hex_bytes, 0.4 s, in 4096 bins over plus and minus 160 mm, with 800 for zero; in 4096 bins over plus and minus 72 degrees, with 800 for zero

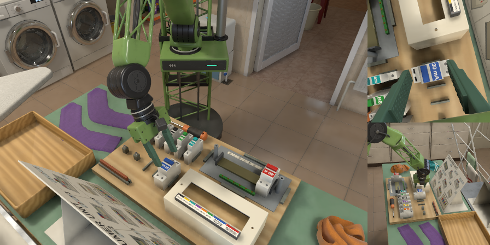R -65 591 526, 35 90 -27, -60 0 -80, 58. Base. Camera 720, -2 66 75, 100 3 0

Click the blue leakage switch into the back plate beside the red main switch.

7CD7FC84D800800800716800800800
